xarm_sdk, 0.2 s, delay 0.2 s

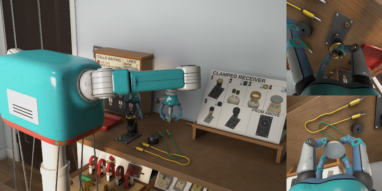R 481 -281 177, 0 1 -100, 88 47 1, 42, tips 0 -28 123, 29 0 123, 0 28 123, -27 0 123. L 487 -37 134, 0 1 -100, -95 33 0, 28, tips 0 21 123, 96 0 109, 0 -21 123, -96 0 109. Base. Camera -809 -1094 800, 76 57 -32, 61 -79 1
right.set_servo_cartesian([480.7, -280.8, 177.4, 179.6, -0.5, 118.1])
right.set_gripper_position(286)
right.move_thumb(0.0, -27.6, 123.0)
right.move_index(28.7, 0.0, 122.7)
right.move_middle(0.0, 28.3, 122.6)
right.move_ring(-27.3, 0.0, 122.6)
left.set_servo_cartesian([487.4, -36.9, 134.4, -179.9, 0.5, -109.0])
left.set_gripper_position(191)
left.move_thumb(0.0, 21.0, 123.2)
left.move_index(96.0, 0.0, 108.6)
left.move_middle(0.0, -20.7, 123.1)
left.move_ring(-96.0, 0.0, 108.7)
base.move(0.0, 0.0, 0.0)

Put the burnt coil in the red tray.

right.set_servo_cartesian([480.8, -280.8, 177.6, 179.6, -0.5, 118.0])
right.set_gripper_position(186)
right.move_thumb(0.0, -16.5, 118.9)
right.move_index(12.8, -1.0, 116.8)
right.move_middle(1.0, 12.3, 116.6)
right.move_ring(-12.3, -1.0, 116.7)
left.set_servo_cartesian([492.0, -35.7, 135.6, -180.1, 0.2, -109.4])
left.set_gripper_position(64)
left.move_thumb(0.0, 20.2, 123.4)
left.move_index(95.8, 0.0, 108.6)
left.move_middle(0.0, -13.1, 123.3)
left.move_ring(-95.8, 0.0, 108.6)
base.move(-0.2, 0.0, 0.0)
